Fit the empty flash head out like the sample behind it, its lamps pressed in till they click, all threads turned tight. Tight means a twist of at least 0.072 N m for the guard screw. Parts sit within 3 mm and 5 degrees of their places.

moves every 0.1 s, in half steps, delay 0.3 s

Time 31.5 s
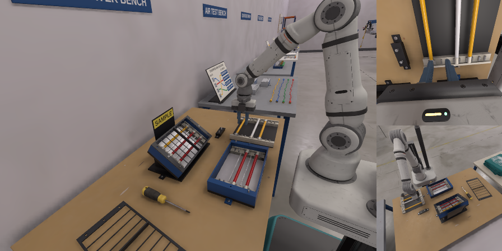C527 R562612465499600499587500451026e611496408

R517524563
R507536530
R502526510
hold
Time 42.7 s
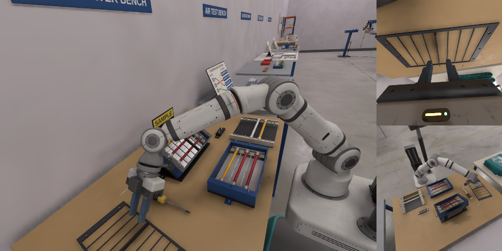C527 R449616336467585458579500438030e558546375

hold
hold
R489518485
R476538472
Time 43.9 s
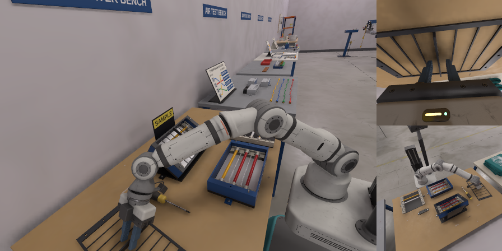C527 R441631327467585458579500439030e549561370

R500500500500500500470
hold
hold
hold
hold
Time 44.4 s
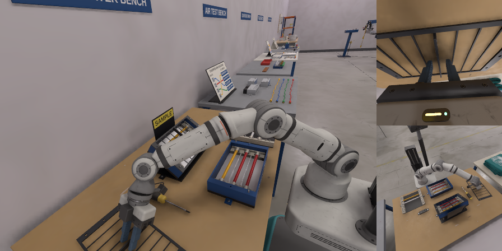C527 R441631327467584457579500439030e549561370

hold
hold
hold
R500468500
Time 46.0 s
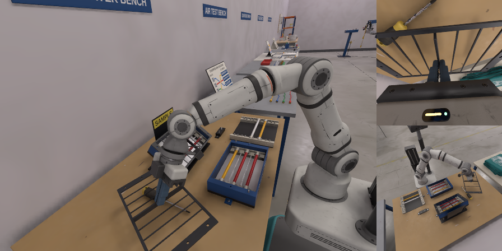C527 R469603340463589473555498417004e577533376

R590482550505534496500
R588488555504536498500
R587492558504536500500
R584498560504536500500
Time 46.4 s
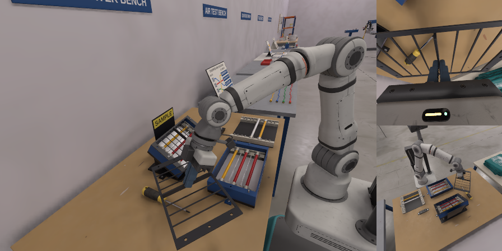C527 R489598350460590485533499406004e598523380

R577504561503536501500
R574508562504534503500
R571512566504534505500
R569516567503536505500
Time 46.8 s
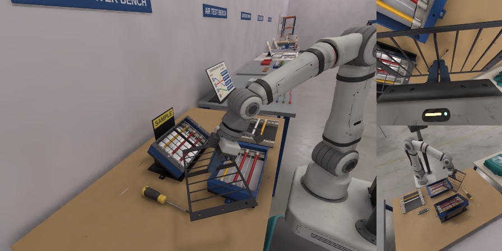C527 R508597362457590498506501400004e617518385

R566518568503536505500
R566518568502534508500
R566520568502534510500
R563524563502532510500
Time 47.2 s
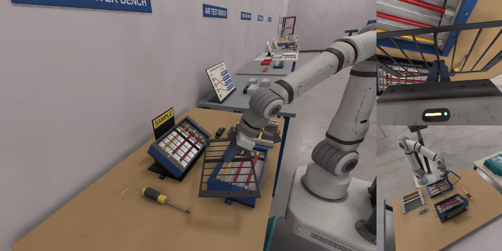C527 R523601376455589511479502402004e633517389

R552528553502528508500
R532536536503518505500
R514538515
R504524503
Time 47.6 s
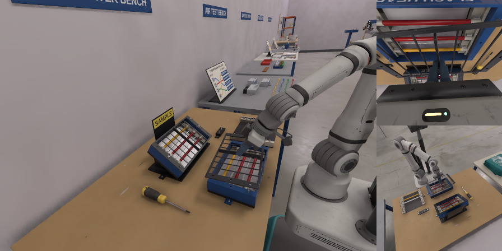C527 R537606390453585523456500410004e648519392

hold
R502498499
hold
hold
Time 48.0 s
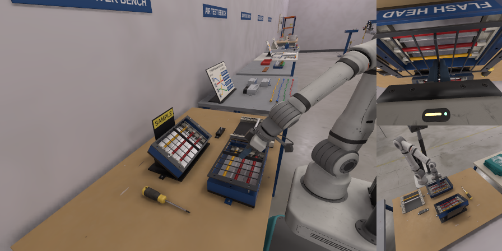C527 R540612393453584527451500413004e649519392

R499508498
R499518498499502503500
R499520498
R500514500
hold
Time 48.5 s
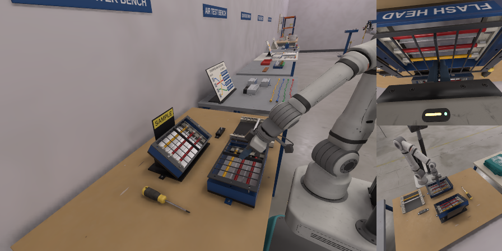C527 R540613393453584527451500413004e648519392

hold
R500498500
hold
R500500500
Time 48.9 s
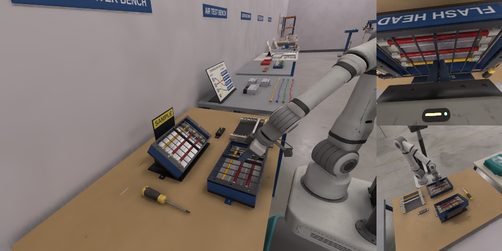C527 R540616393453584526451499413004e646519391

R500506500
R500510500
R500508500
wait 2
R500504500500500500518
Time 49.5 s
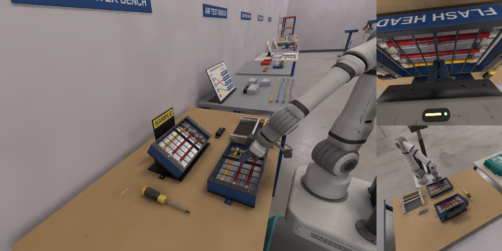C527 R540618393453584526451500413004e645519391

hold
hold
hold
hold
hold
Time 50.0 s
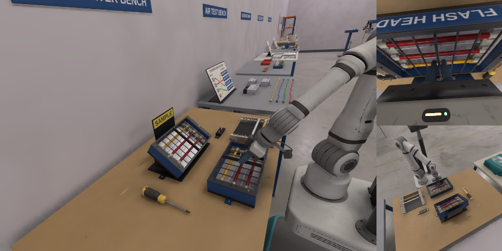C527 R540618393453584526451500413015e645519391

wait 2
R501470502
R499442507501498497500
R497442530502490490500
R491462555503480483500
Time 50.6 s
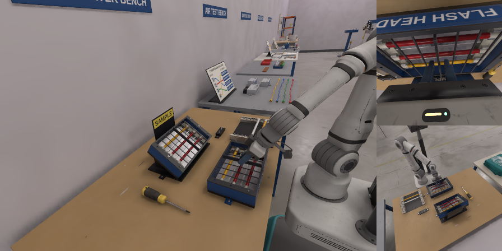C527 R540618393453584526451500413022e645519391

R489484574504476480500
R488502581503474479500
R486508582503472479500
R486508582503470479500
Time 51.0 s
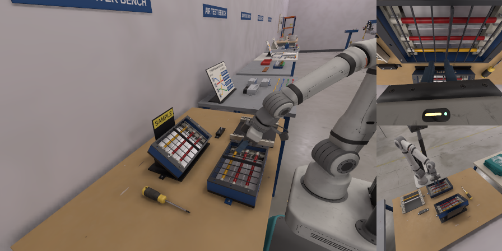C527 R539607402457587524460505409022e650519389

R490508582503470479500
R488510583502470481500
R488508583502468481500
R488508583500468480500
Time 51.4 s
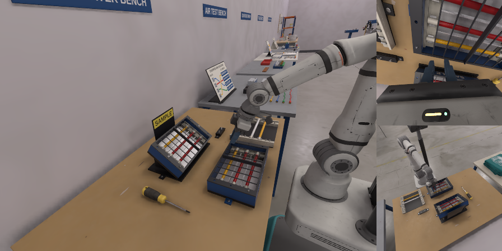C527 R536608420468593517481512403022e639518386

R488508581500470480500
R488508581499470483500
R488506583499470483500
R488508583497468484500
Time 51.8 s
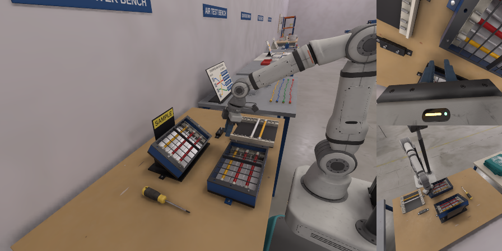C527 R534610439479597511506512401022e625518391

R487508584497468484500
R488508581495470485500
R490516576495472485500
R491526564495476489500
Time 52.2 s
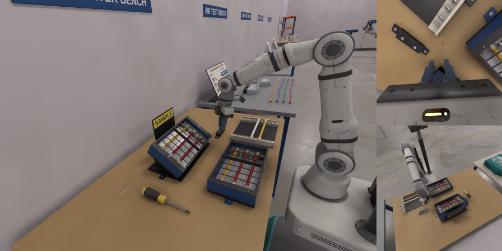C527 R532612457490599505530508405022e610520402

R496536537497486495500
R500538513
R501524502502498499500
R500508500
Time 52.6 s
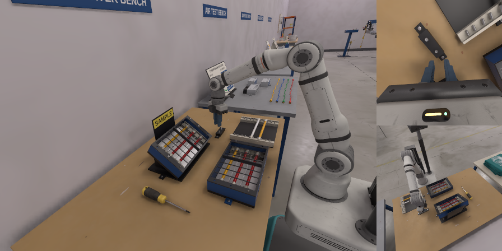C527 R530617472499600500548500412022e598526414

hold
hold
R508514503
R515528508
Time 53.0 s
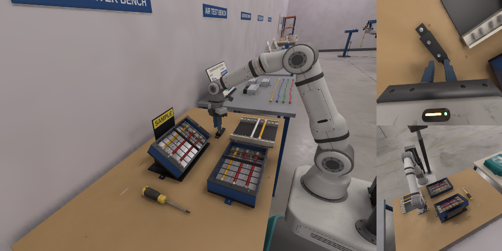C527 R530621473500600500550500413022e596528417

R512530507
R505524502
R502514499500502500500
hold
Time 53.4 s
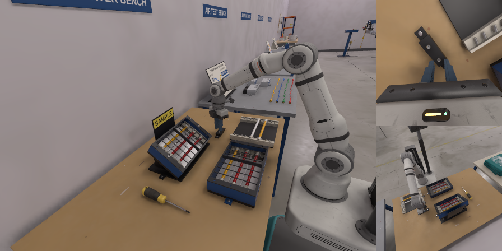C527 R532625474500600500550500413022e596528418

R500500500500500500500
R500500500500500500478
hold
hold
hold
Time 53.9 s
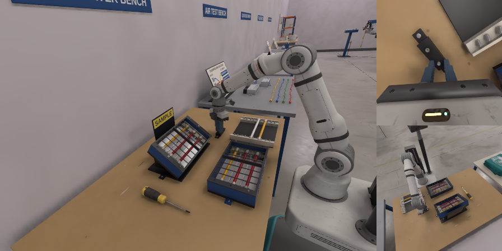C527 R532628474500600500549500413022e595529418

hold
hold
hold
hold
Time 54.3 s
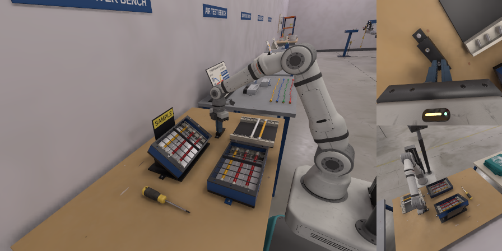C527 R532628474500600500549500413008e595529418

R500466500500498500500
R503434496500494500500
R513430476500474500500
R521444457500454500500
R527464445498442501500
R532484443498438501500
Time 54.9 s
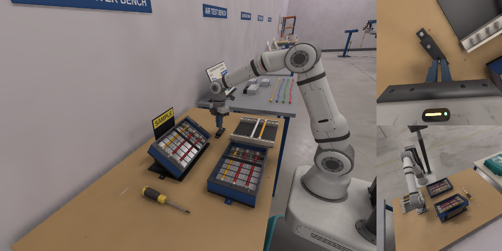C527 R533619473500600500553500415008e597527416

R532494443498436501500
R532492441500436500500
R532492441500436500500
R530492442498436501500
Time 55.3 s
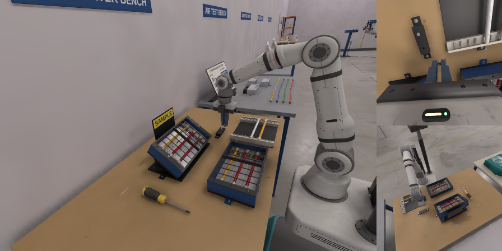C527 R539612461500600500584500446008e606522407

R530492442498436501500
R532492441500434500500
R532492441500434500500
R532492441498436501500
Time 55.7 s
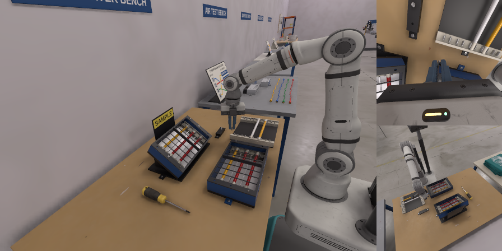C527 R545611448500600500600500492008e615519399

R532492441497436499500
R530492442498436501500
R529496444498438501500
R527502450500446500500
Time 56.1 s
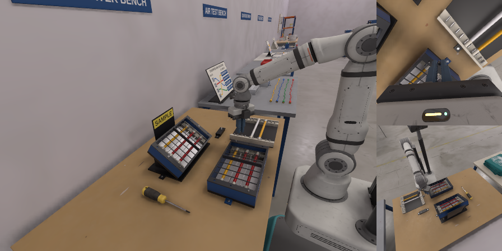C527 R552609435500600500592500540008e625518391

R518520467500464500500
R508534485498484501500
R503528496497496499500
hold
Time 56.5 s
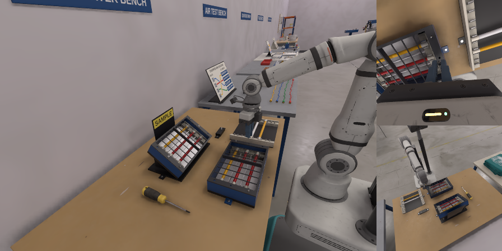C527 R558609423500600501567500575008e636518385

hold
hold
R499504507
R499510512
R497514508
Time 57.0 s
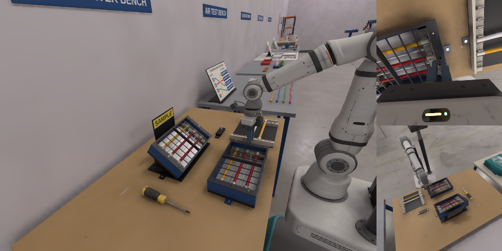C527 R558614422500600499563500577008e635518386

R499512503
R500506500
R500502500
hold
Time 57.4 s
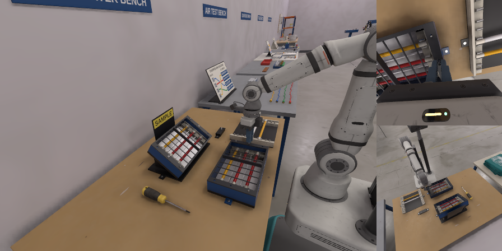C527 R558616424500600499564500577008e633517386

hold
R502506499
R502510499
hold
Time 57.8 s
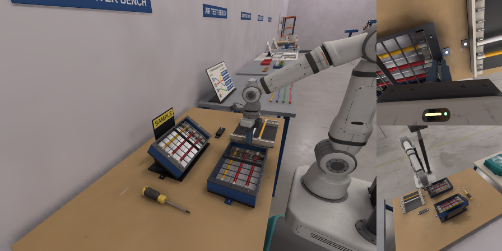C527 R558617424500600500564500577008e633517387

R501502502
hold
hold
R501502502502546499500
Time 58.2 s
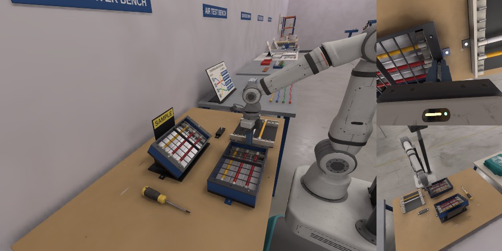C527 R558618424500600499564500577008e633517387

R501502502502592499500
R501502502502610499500
R501502502503612496500
R501502502503612496500
R501502502501612497500
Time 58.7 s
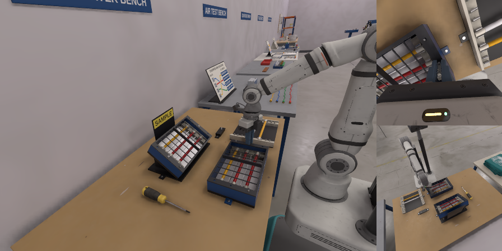C527 R558618424500600500585501552008e633517387

R503502501502612499500
R503502501502612499500
R503502501501612497500
R503502501501612497500
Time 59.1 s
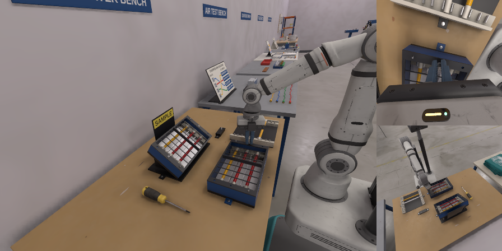C527 R558618424500600500596500472008e632517387

R503502501501612497500
R503502501501614497500
R503502501501614497500
R504502500501612497500
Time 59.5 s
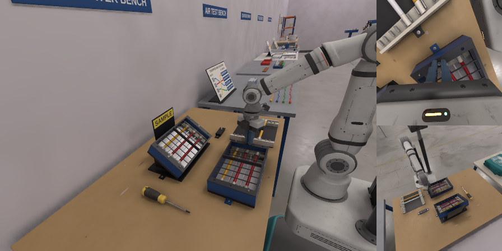C527 R558618424499600500544500410008e633517387

R504502500501612497500
R504500500501612497500
R504500498501612497500
R504500498501612497500
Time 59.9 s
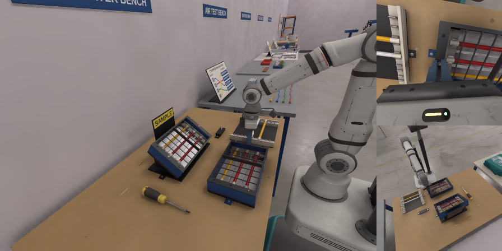C527 R558618424499600500462500407008e633517387

R502500499501612497500
R502500499499612498500
R502500499500612500500
R502500499502612499500
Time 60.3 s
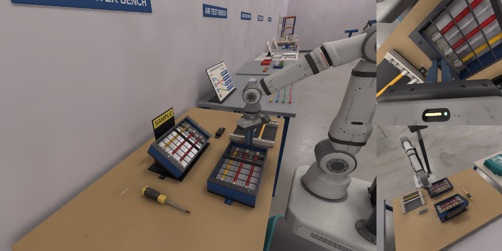C527 R558618424500600501406500465008e633517387

R502500499501612497500
R502500499501612497500
R502500499502610499500
R502500499502610499500
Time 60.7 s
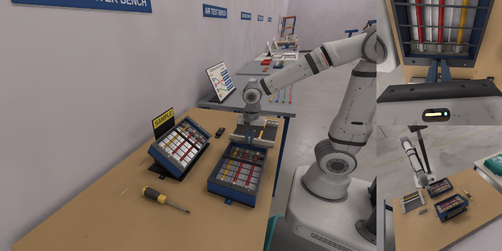C527 R558618424500600500412500547008e633517387

R500500500502612499500
R500500500502604499500
R500500500500564500500
R500500500500522500500
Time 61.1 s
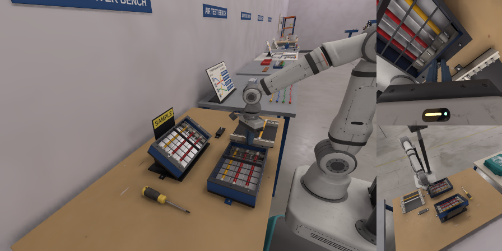C527 R558618424500600500476500597008e633517387

hold
hold
R500500500500500500510
R500500500500500500505
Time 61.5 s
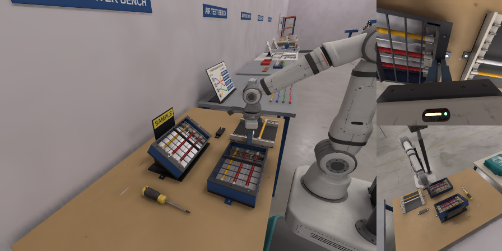C527 R558618424500600500525500597008e633517387

hold
hold
R500500500500492500500
R500500500500456500500
R500500500500414500500
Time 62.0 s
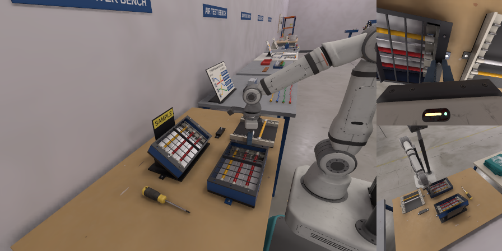C527 R558618424500600500525500597013e633517387

R500500500498394501500
R500500500498392501500
R501500502498392501500
R500500500498392501500
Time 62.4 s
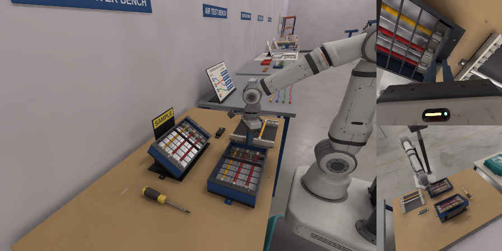C527 R558618424500600500482500598013e633517387

R500498500498392501500
R500498500498392501500
R500500500498392501500
R500500500499392503500
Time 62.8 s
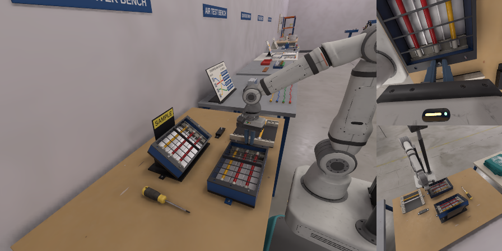C527 R558618424500600500416500554013e632517387

R500500500499390503500
R502500499500390500500
R500500500500392500500
R500500500498392501500
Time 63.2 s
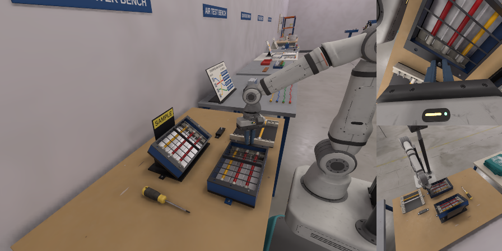C527 R558618424500600500403500476013e633517387

R500500500498392501500
R500500500498392501500
R500500500498392501500
R500500500498392501500
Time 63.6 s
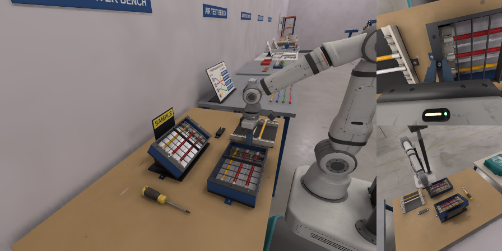C527 R558618424500600500451500413013e633517387

R500500500501390502500
R500500500501390502500
R500498500498392501500
R500498500498392501500
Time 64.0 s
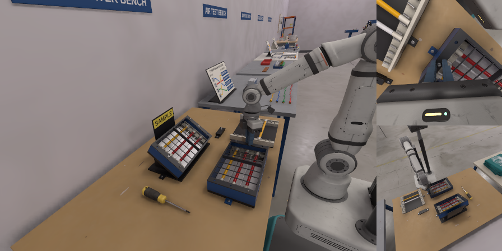C527 R558618424500600500530500405013e632517387

R500500500498392501500
R500500500498392501500
R498500501498392501500
R500500500499392503500
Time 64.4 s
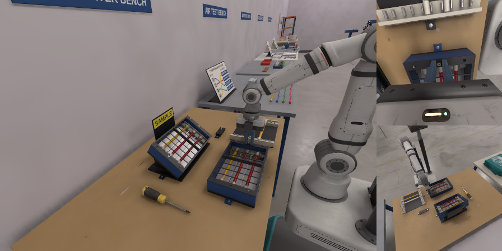C527 R558618424500600500590500457013e633517387

R502500499499392503500
R500500500501396502500
R498504501500420500500
R500506500500450500500
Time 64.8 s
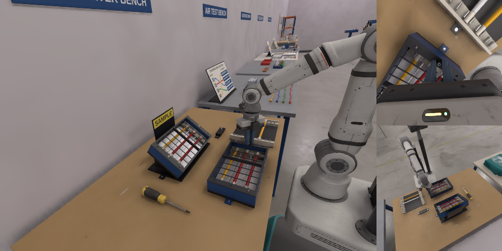C527 R558618424500600500593500536013e632517387

R500504500500476500500
hold
hold
hold
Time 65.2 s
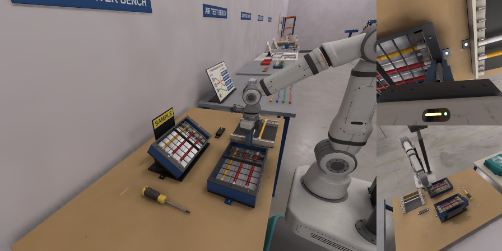C527 R558619424500600501563500578013e632517387

R500500500
R500496500500502500487
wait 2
R500498500
R500498500500508500500
